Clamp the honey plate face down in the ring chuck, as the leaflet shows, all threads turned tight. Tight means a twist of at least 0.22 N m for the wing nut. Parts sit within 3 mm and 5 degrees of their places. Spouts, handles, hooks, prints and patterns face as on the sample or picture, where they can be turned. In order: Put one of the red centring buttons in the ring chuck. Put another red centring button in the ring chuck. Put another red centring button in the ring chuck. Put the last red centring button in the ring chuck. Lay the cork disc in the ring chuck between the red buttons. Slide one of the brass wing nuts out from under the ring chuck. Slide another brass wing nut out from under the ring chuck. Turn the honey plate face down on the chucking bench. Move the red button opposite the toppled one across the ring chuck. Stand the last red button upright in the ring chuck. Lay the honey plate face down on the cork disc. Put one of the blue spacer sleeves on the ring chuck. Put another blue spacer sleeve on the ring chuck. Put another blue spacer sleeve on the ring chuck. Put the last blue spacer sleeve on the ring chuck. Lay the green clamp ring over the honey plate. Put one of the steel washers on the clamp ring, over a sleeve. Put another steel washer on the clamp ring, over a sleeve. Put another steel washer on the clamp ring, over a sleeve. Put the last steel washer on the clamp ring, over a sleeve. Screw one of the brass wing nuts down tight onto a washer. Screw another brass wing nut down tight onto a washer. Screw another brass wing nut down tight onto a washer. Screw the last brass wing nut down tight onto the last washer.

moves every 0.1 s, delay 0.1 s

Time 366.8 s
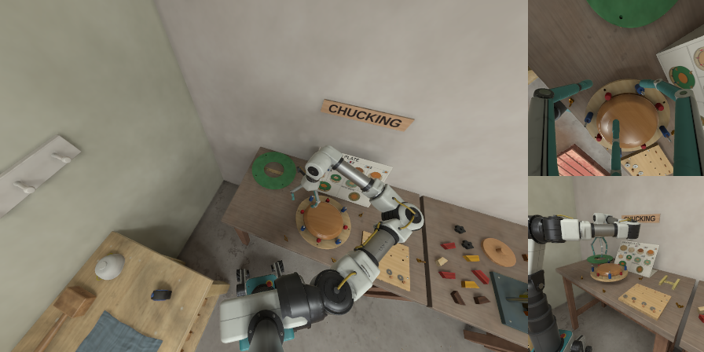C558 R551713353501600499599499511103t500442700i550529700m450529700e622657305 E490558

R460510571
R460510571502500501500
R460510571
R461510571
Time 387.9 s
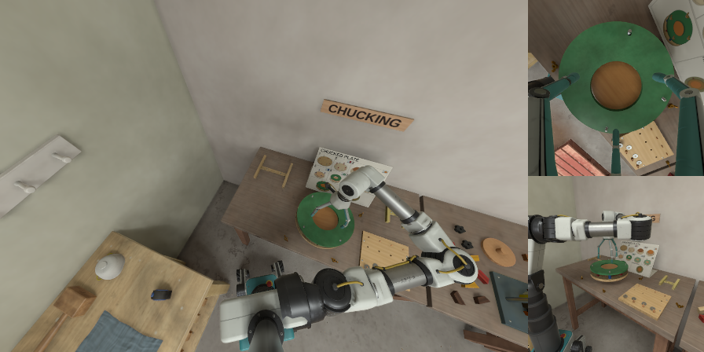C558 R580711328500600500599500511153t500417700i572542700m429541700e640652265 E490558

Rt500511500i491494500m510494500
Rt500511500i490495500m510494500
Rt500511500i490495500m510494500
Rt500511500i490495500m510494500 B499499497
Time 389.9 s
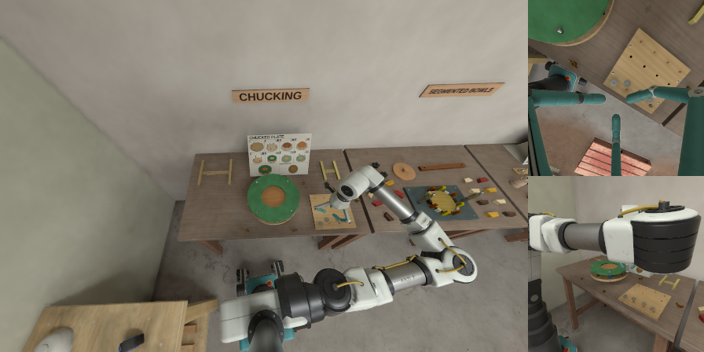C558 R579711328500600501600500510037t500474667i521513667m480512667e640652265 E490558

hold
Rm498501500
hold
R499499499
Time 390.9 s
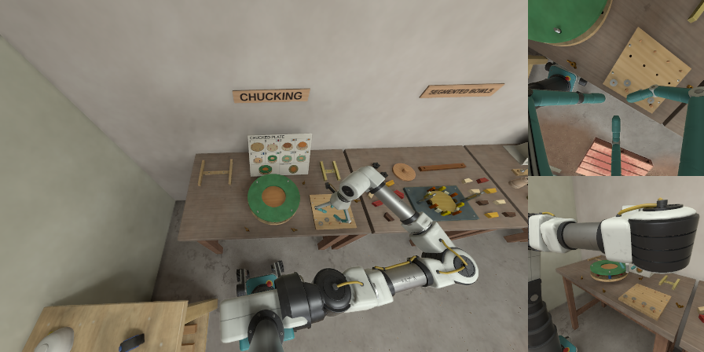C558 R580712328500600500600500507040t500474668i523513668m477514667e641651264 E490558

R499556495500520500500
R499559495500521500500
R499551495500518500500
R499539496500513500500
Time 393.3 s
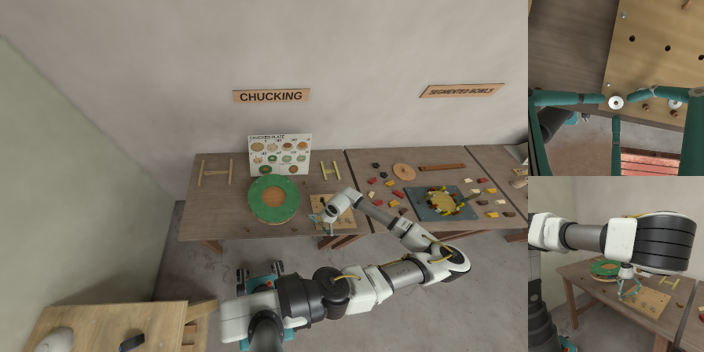C558 R579752326500600499597500475040t500474668i523513668m477514667e640655267 E490558

hold
Rt500503500i497498500m502498500
Rt500508500i493496500m507496500
Rt500512500i489494500m510494500
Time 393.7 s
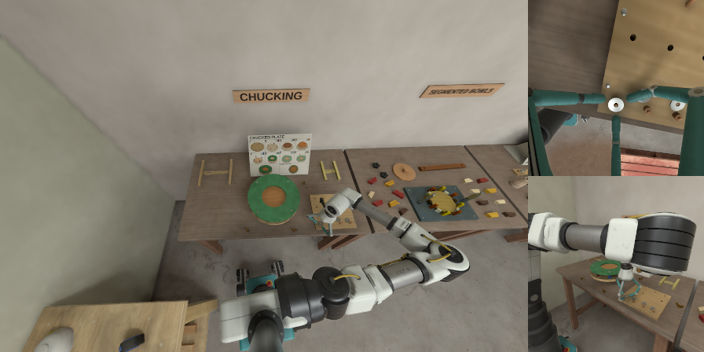C558 R579754326500600499597500475038t500475668i522513668m478513667e640655267 E490558

Rt500501500i499499500m501500500
Rt500503498i496497498m504498498
Rt500504497i495497497m505497497
Ri493496497m507496497
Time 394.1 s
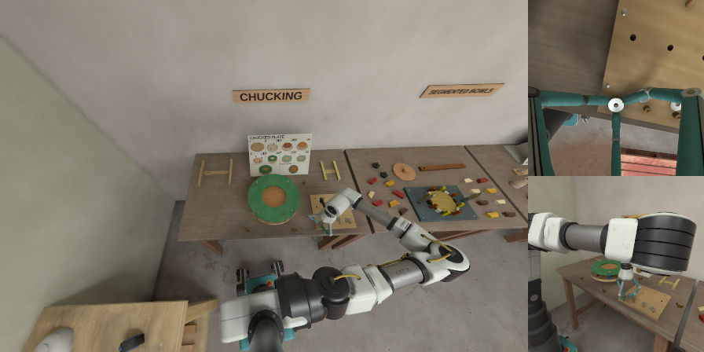C558 R579754326500600500597500475023t500482666i515509667m484509667e640655267 E490558

Ri496498499m504498499
Ri496498498
Rt500503499i495498498m505497498
Rt500504498i494497497m506497497
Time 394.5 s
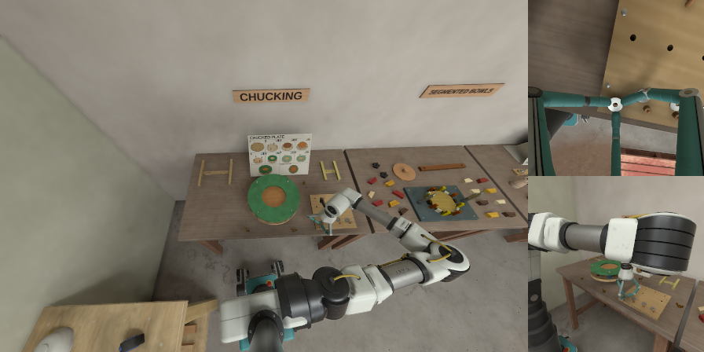C558 R579753326500600500597500475019t500485666i514508666m485508666e640655267 E490558

Rm506496497
Rt500505498i493496496m507496496
hold
hold
hold
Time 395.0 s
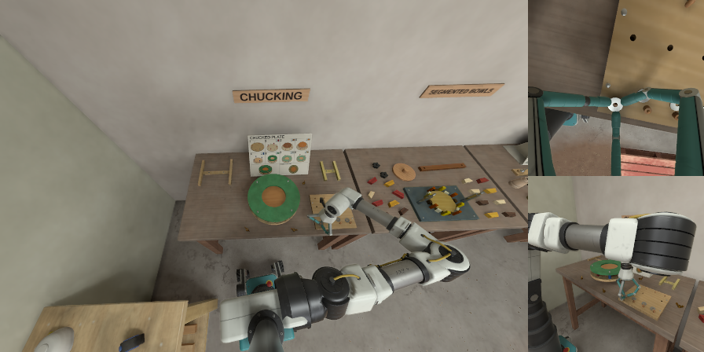C558 R579753326500600500597500475019t500485666i514508666m486508666e640655267 E490558

R499500500
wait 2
R499490499
R499478499
R499461499
R497449500
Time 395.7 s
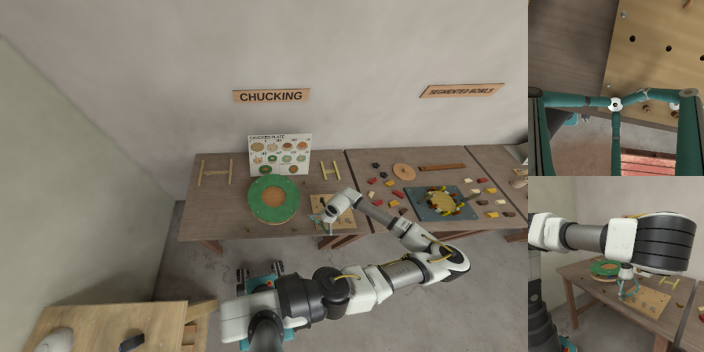C558 R579752326500600500597500475019t500485666i514508666m486508666e640655267 E490558

R483443509
R466446519
R447457530
R436471537e473521576
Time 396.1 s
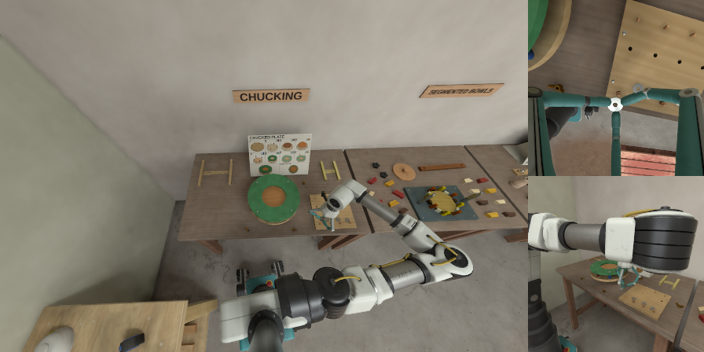C558 R575736329500600500597500475019t500485666i514508666m486508666e639654269 E490558

R429481540e465518582
R426487541500500500500e456516582
R425489542e450514578
R424490542e446512572
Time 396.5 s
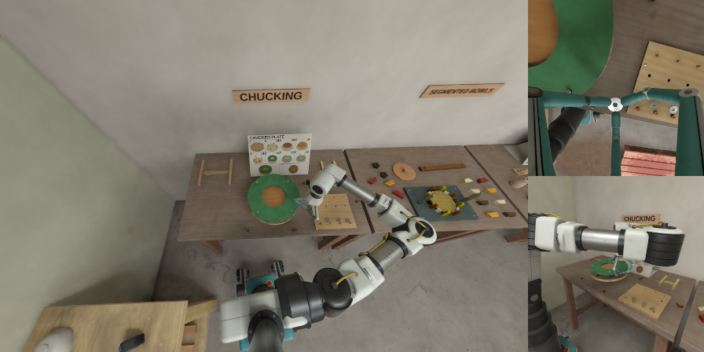C558 R555728341500600499597500475019t500485666i514508666m486508666e629661294 E490558

R424490542
R424490541
R425490541
R425490541
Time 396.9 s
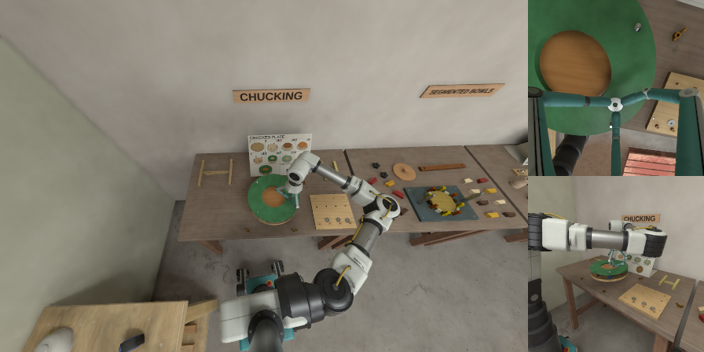C558 R532725354500600499597500475019t500485666i514508666m486508666e611664317 E490558

R425490542
R426491541
R431491538
R439492534
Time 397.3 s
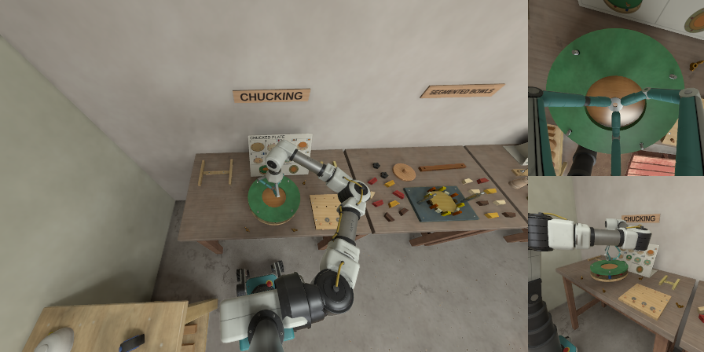C558 R509723367500600499597499475019t500485666i514508666m486508666e588664332 E490558

R452493526
R465495519
R479496510
hold
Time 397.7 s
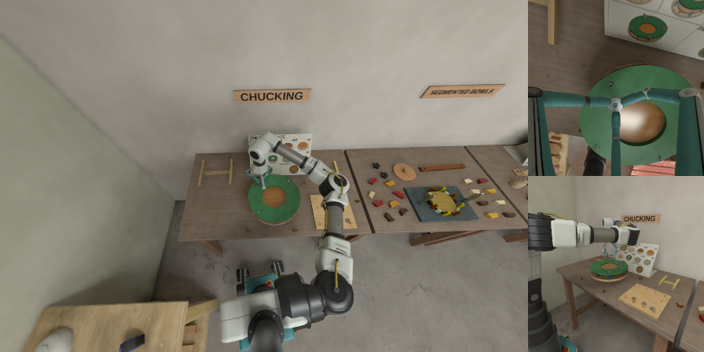C558 R493721377500600499597499475019t500485666i514508666m486508666e571662339 E490558

R496498501
hold
hold
hold
hold
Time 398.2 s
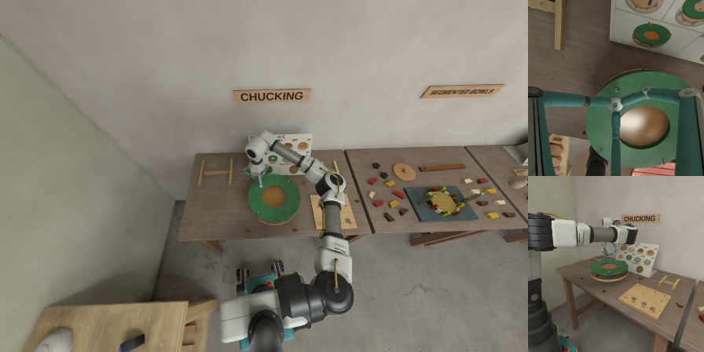C558 R490720379500600499597500475019t500485666i514508666m486508666e568662339 E490558

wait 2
R499505501
R499511504
R499517506
R498518506
R498516504
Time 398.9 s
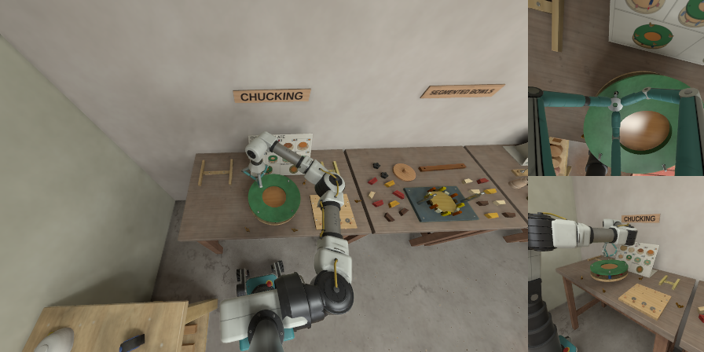C558 R490724380500600499597500475019t500485666i514508666m486508666e568663339 E490558

R498513502
R499508500t500506497i493496497
hold
hold
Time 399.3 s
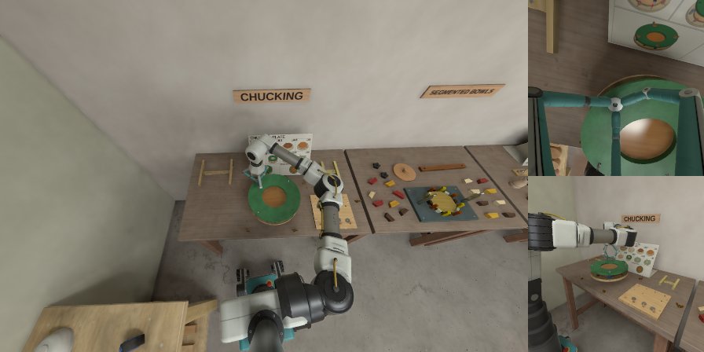C558 R490728381500600499597500475019t500485666i514508666m486508666e567665339 E490558

hold
hold
R499501499
R499503499
R499505499
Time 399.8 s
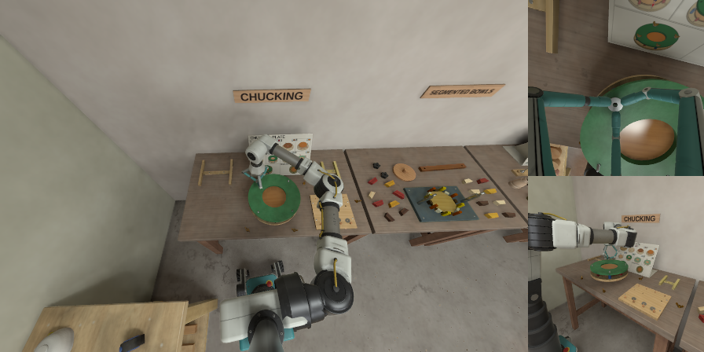C558 R490729381500600499597500475019t500485666i514508667m486508666e568665339 E490558

R499506499
R500506499
R500506499
R500505499t500503498i496498498m504498498
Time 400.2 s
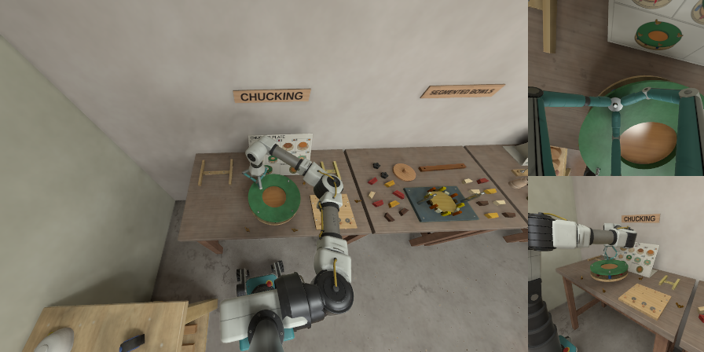C558 R490731381500600499597500475019t500485666i514508667m486508666e568666339 E490558

R499503499t500499500i499500500m501500500
Ri501500500m499500500
Rt500498500i502501500m498501500
Rt500497500i503502500m497501500
